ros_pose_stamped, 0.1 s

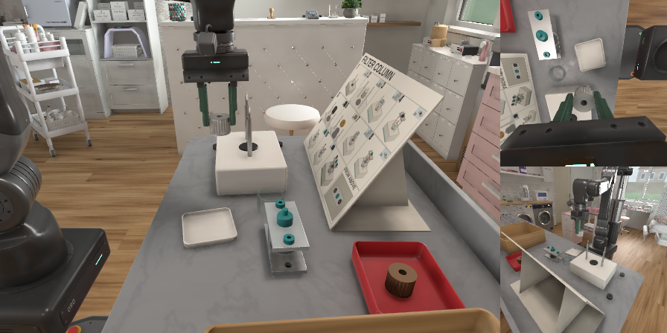R 472 72 204, 0 0 -100, -100 -9 0, 38. Base. Camera 547 -520 413, -3 88 -47, 100 2 -2
pose: {position: {x: 0.4724, y: 0.0723, z: 0.2039}, orientation: {x: 0.739, y: -0.674, z: 0.001, w: 0.002}}
gripper: {position: 0.0382}
base: {forward: 0.0000, left: 0.0000, turn_left: 0.000}

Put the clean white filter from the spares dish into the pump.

pose: {position: {x: 0.4884, y: 0.1212, z: 0.2315}, orientation: {x: 0.738, y: -0.674, z: -0.001, w: 0.001}}
gripper: {position: 0.0280}
base: {forward: -0.0002, left: 0.0001, turn_left: 0.000}
